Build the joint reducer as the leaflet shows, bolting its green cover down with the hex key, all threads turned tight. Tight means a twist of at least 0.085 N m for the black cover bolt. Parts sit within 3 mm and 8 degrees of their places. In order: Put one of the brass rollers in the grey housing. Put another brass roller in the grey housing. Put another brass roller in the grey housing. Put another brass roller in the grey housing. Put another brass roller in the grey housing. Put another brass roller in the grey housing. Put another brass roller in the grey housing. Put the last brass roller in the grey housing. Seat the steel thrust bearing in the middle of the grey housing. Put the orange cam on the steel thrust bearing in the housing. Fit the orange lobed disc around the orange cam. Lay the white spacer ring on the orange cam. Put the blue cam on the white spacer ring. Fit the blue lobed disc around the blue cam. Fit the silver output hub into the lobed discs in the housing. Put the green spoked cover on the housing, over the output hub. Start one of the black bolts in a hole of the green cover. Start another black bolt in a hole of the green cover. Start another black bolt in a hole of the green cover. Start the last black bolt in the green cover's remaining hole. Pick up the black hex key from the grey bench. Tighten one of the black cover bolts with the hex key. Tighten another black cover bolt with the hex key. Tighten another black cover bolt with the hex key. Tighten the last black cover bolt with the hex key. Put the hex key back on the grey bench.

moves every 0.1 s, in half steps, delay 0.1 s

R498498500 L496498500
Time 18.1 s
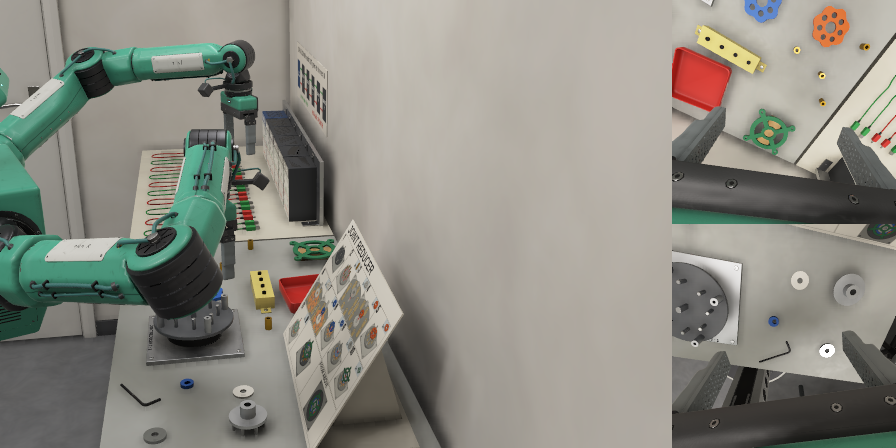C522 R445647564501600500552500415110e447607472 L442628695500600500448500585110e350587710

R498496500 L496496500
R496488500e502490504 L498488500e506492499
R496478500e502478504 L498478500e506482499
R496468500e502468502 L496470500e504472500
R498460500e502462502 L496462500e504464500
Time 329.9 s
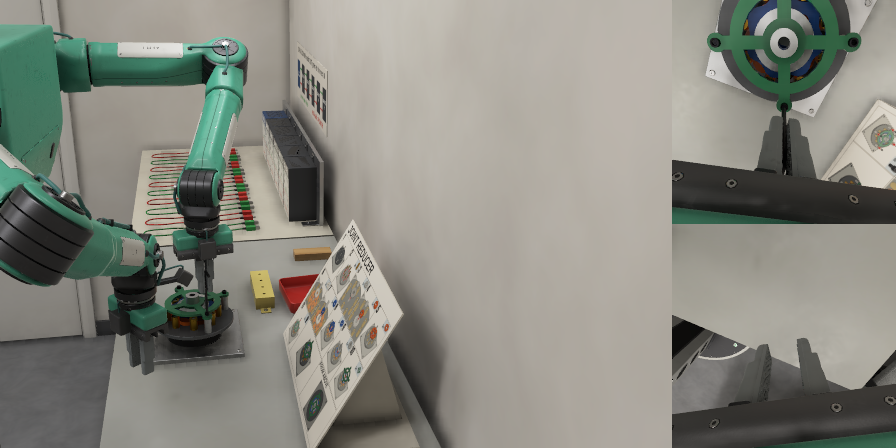C522 R416684537500600500574500433026e411587454 L435675596500600501588500547004e436576677

L496500500500382500500e497522508
L496500498500380500500
L498498498500382498500
L498498500500380498500
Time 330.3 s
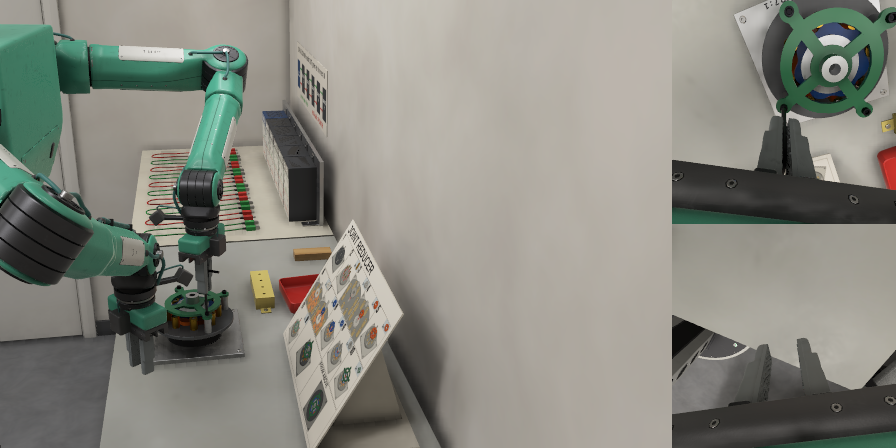C522 R416684537500600500574500433026e411586454 L435675595500600500521500598004e435580679

L498498500500380500500e495524511
L500498500500382500500
L500498498500380500500
L500500500500380500500e495524507
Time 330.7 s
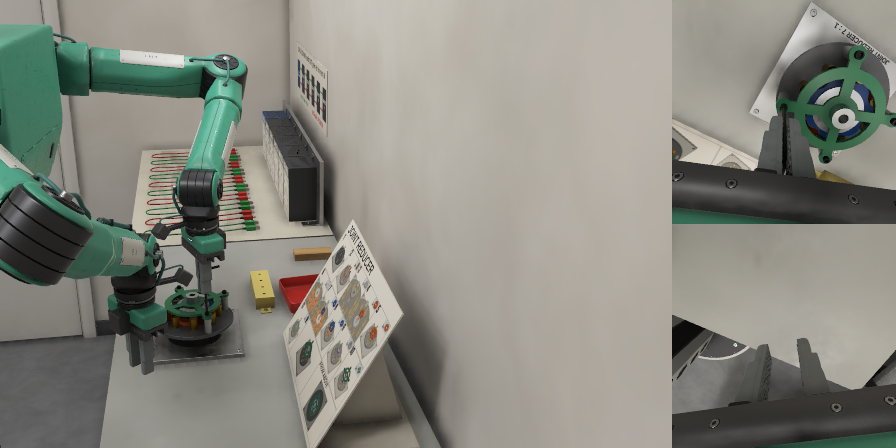C522 R416684537500600500574500433026e411587454 L435675595500600500438500579004e434585681

L500500500500380500500
L500498502500380498500
L500498502500378498500
L500498504500380500500
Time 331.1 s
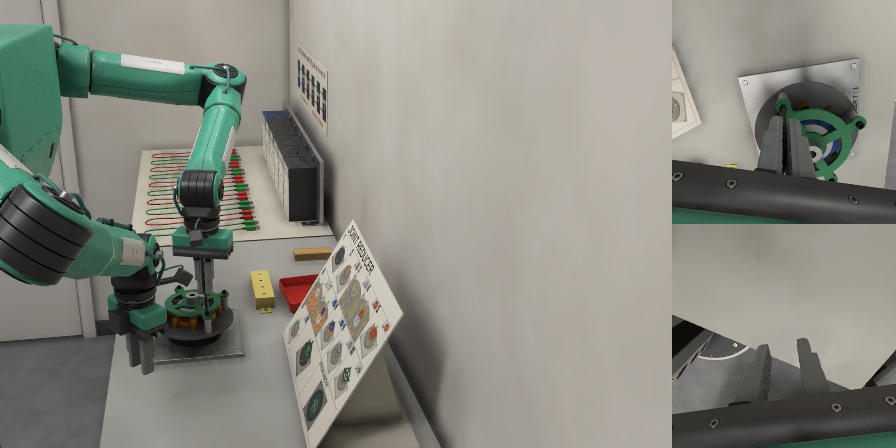C522 R416684537500600500574500433026e411586454 L435675595500600500400500502004e433591683

L500500504500380500500e491530507
L500498504500380500500
L498498504500380500500
L498498504500380500500
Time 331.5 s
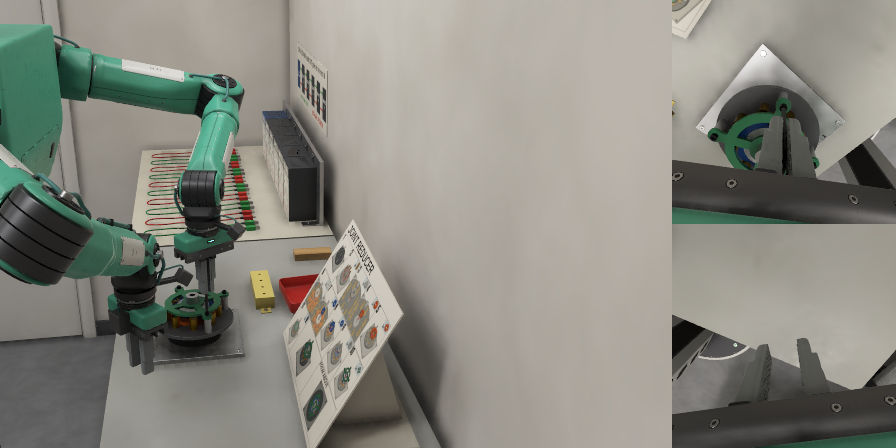C522 R416684537500600500574500433026e411586454 L436675595500600500436500424004e431598685

L498500504500380500500e489532505
L498500504500380500500
L498498502502380500500
L494498505502382500500
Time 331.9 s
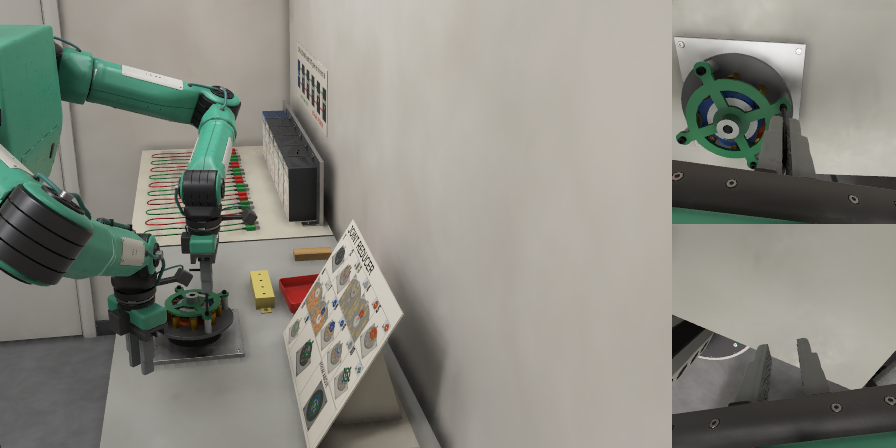C522 R416684537500600500574500433026e411587454 L436675596500600500529500404004e427607687

L494498505500390500500e484532504
L496500502500428500500
L498502502500474500500
L498504500
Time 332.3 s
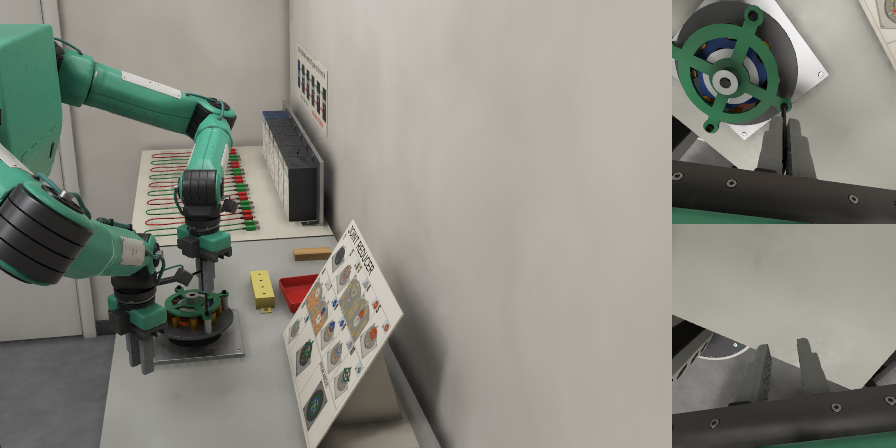C522 R416684537500600500574500433026e411586454 L436675596500600500580500439004e425611688

L498506502
L498506502
L498504502
hold
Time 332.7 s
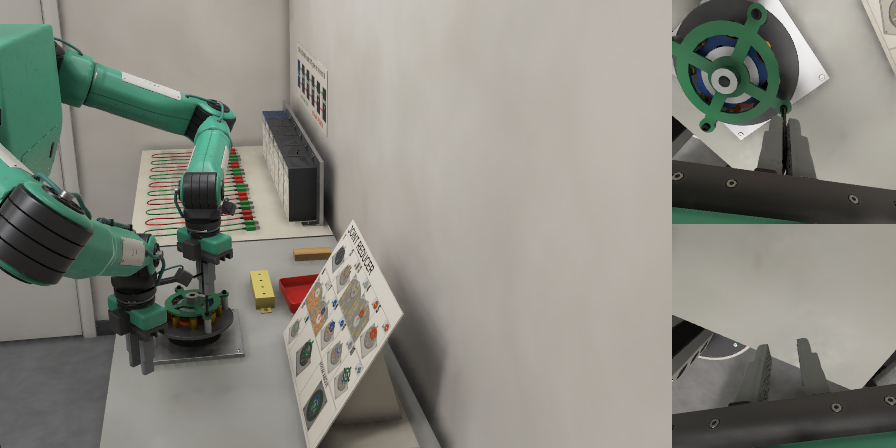C522 R416684537500600500574500433026e411586454 L436677596500600500581500441004e424612688

L498500500500498500500
hold
hold
L498500500498550500500
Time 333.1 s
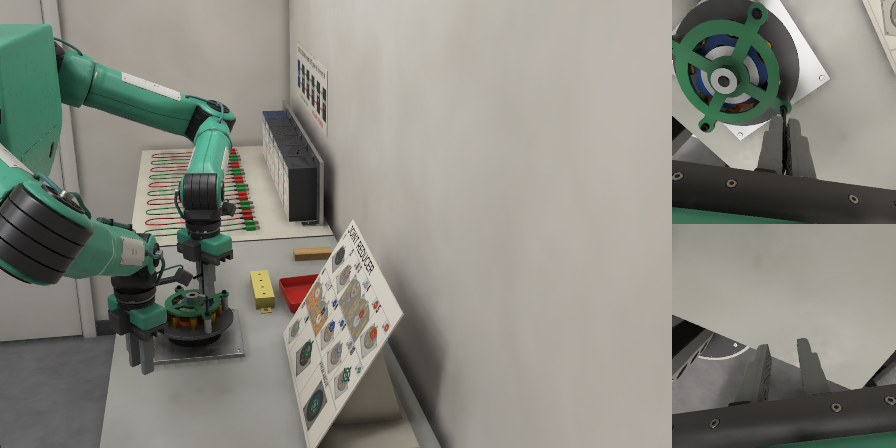C522 R416684537500600500574500433026e411586454 L436677596500600501581500441004e425612687

L500500500498598500500
L500500498498618500500e519460494
L498500498498618498500
L498500498498620498500
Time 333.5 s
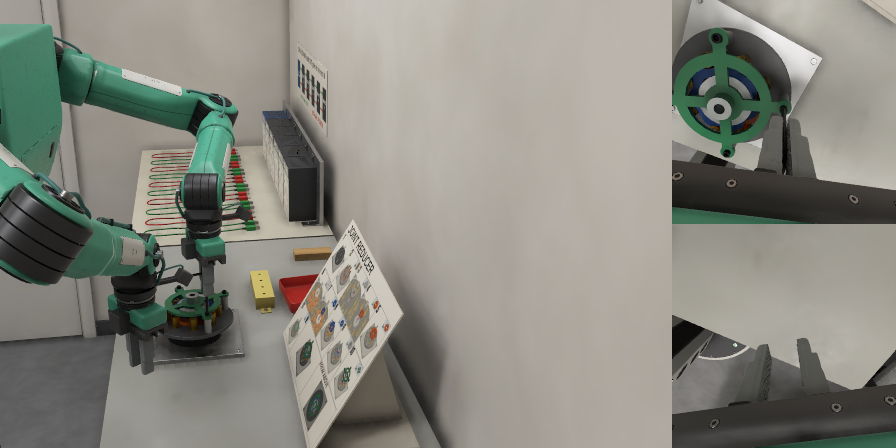C522 R416684537500600500574500433026e411587454 L436677596500600500537500407004e427607687

L498500498500622498500
L498500498500620500500
L498500498498620500500e513464489
L496500498498620500500
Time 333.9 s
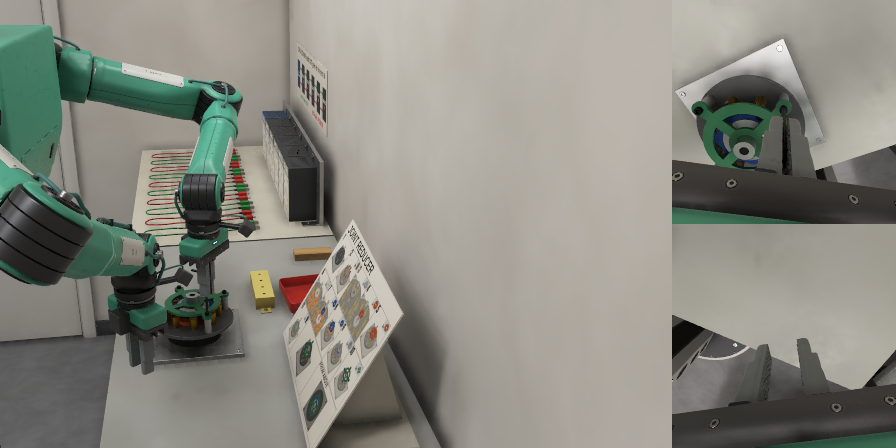C522 R416684537500600500574500433026e411587454 L436677595500600501442500418004e431598684

L496500498498620498500
L496500498498620498500
L496500500498622500500
L496500500498620500500e509470489
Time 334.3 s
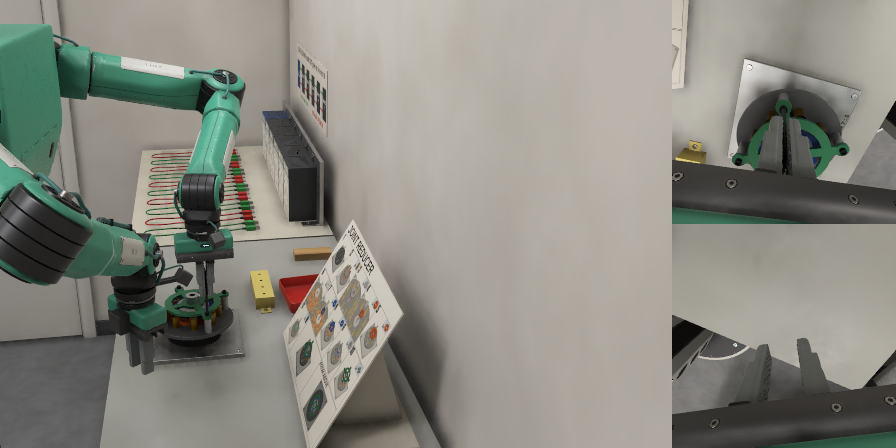C522 R416684537500600500574500433026e411586454 L436677595500600500400500493004e433592682

L494500501498620498500
L494500501498620498500
L496500502500620500500
L496500502500618500500
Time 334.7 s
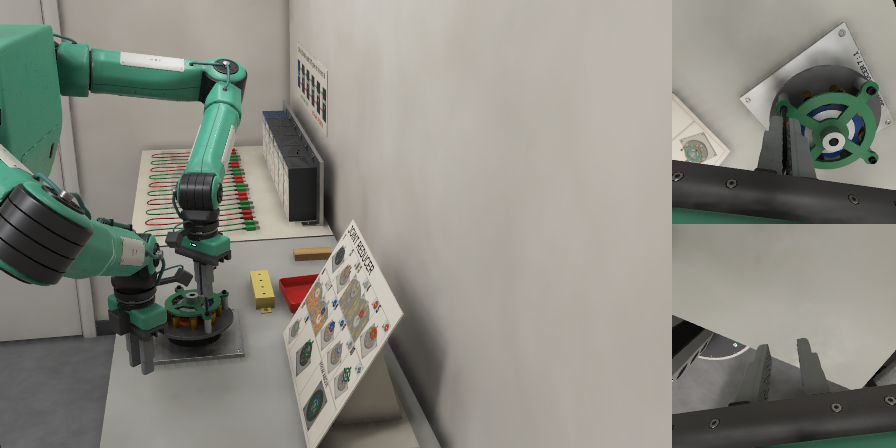C522 R416684537500600500574500433026e411587454 L435677595501600500424501565004e434587681

L496500502498620500500e505476489
L496500502498620500500
L496500504500620500500
L498500504500620500500
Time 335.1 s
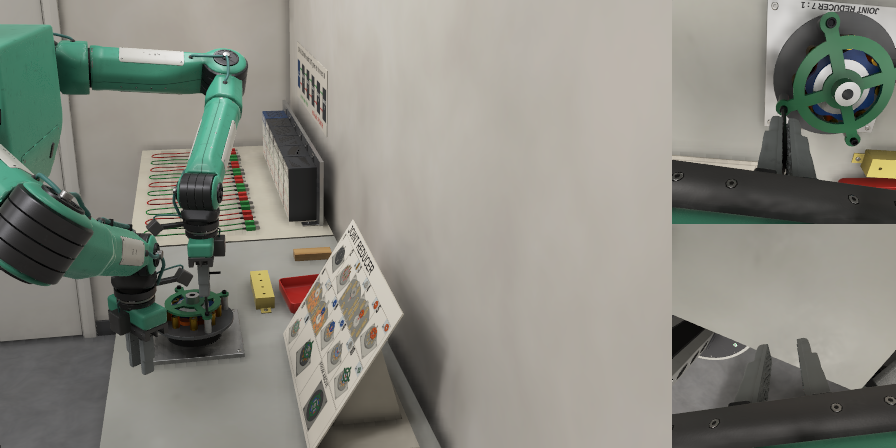C522 R416684537500600500574500433026e411587454 L435677595500600500502500600004e435581679

L498500504500620500500e504474485
L498500502500618500500
L500500502500610500500
L498492502498570500500
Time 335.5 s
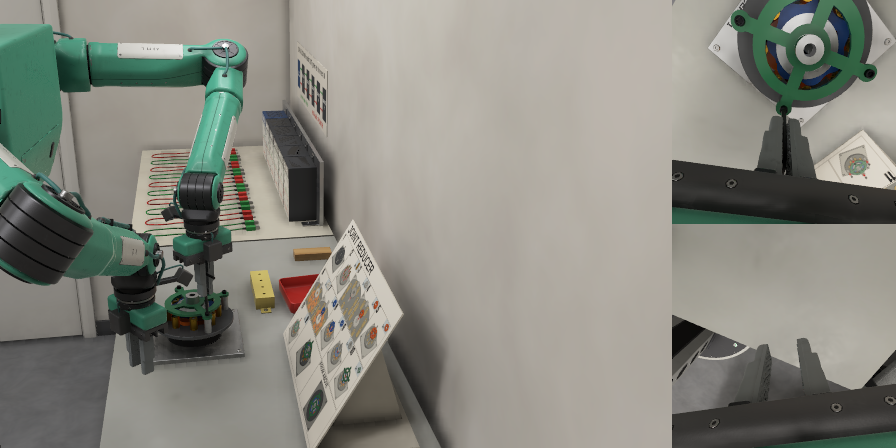C522 R416684537500600500574500433026e411586454 L435677596500600500579500562004e436576676

L498486502498520500500
L496486500500456500500
L494494501500406500500
L494500501500384500500
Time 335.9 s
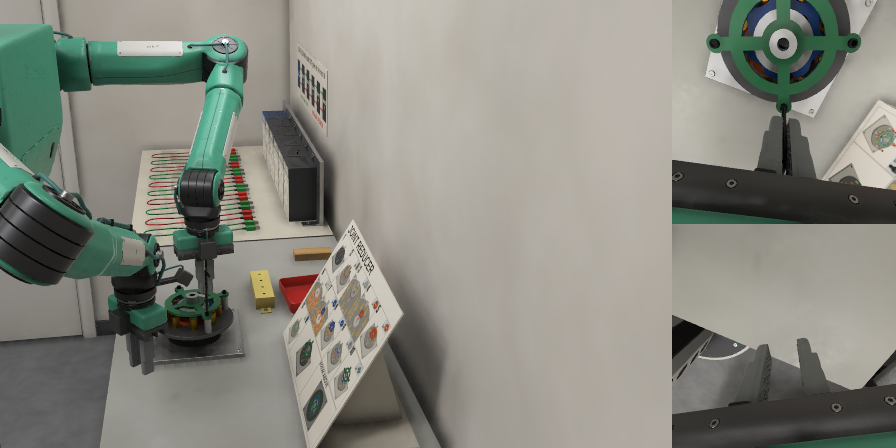C522 R416684537500600500574500433026e411586454 L435675596500600500588500547004e436574676

L496500500500382500500e498518504
L498498498500382500500
L498498498500380500500
L498498498500380500500
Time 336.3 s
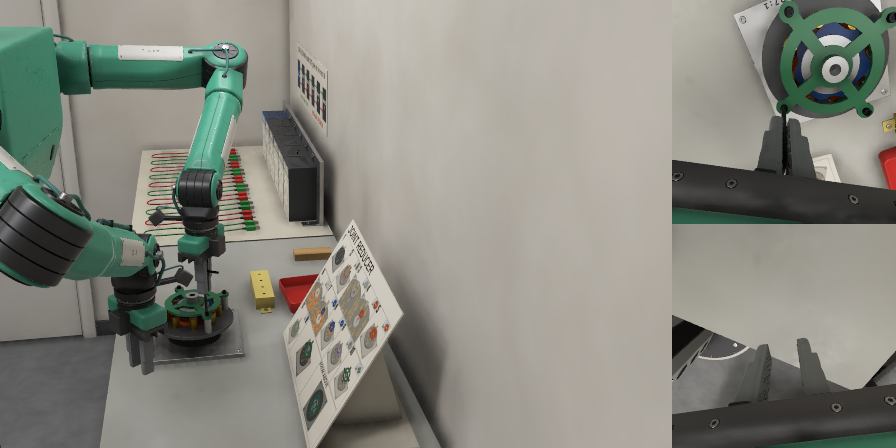C522 R416684537500600500574500433026e411587454 L435675595500600500511500599004e435579678

L498498498500380500500
L500498500500380500500
L502498500500380500500
L500500500500380500500
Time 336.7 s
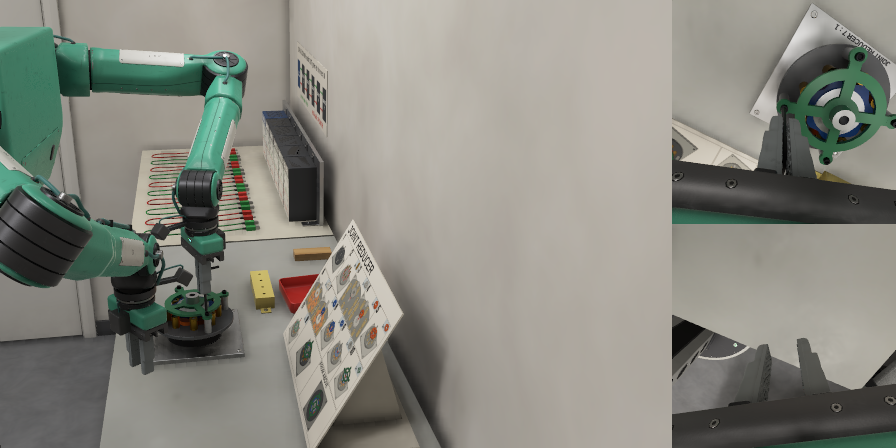C522 R416684537500600500574500433026e411587454 L435675595500600500438500578004e435584680

L500500502500382500500e493524509
L500498502500380500500
L500498502500380500500
L500500502502380500500
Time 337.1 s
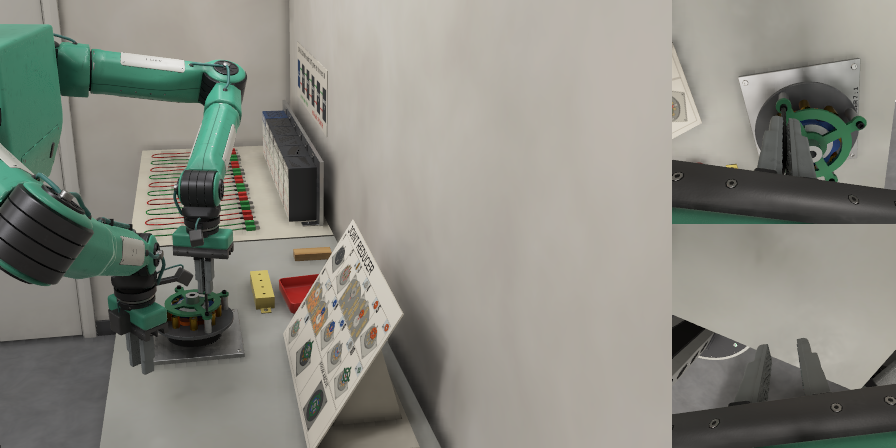C522 R416684537500600500574500433026e411586454 L435675595500600500400500502004e433589682

L502500504502380500500e493528507
L500500504500380500500
L500498504500382498500
L498498504500380500500e491526507
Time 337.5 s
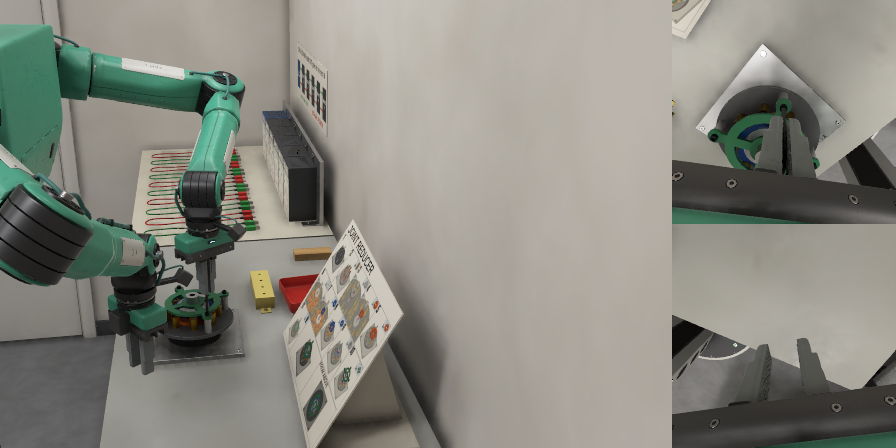C522 R416684537500600500574500433026e411587454 L436675595500600500435500424004e431596684

L498498504500380500500
L496498504500380500500
L496498504502380500500
L496498504502380500500
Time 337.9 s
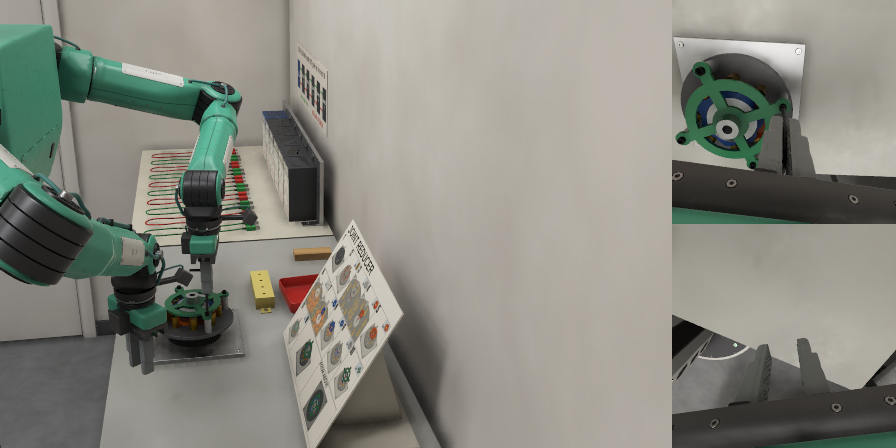C522 R416684537500600500574500433026e411587454 L436675596500600500529500404004e428604687

L496500504500388500500e487532506
L496502502500430500500
L496502502500474500500
L498502502
